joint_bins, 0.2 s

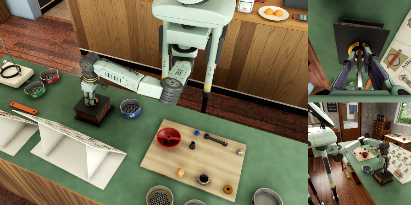R joints -9 106 77 101 -107 -87 -7, 577 -385 916, 1 -21 -98, 100 4 0, 23. Torso joints 560. Base. Camera 1274 217 1812, -63 -24 -74, -33 94 -2

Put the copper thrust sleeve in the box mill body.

128 128 128 128 128 128 128 64 128 128 128 128
